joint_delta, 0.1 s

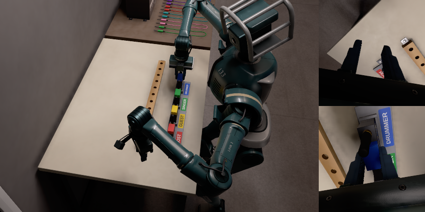R joints 112 42 -107 134 -78 78 -2, 302 -130 962, -1 -1 -100, -100 -1 1, 25. L joints 107 80 -86 107 -81 108 -116, 380 411 1054, 1 0 -100, 58 -81 0, 35. Torso joints 368. Base. Camera 217 989 1995, 11 -65 -75, -98 -18 1

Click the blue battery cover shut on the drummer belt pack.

R497496499504494496509475 L500499500499500500500500
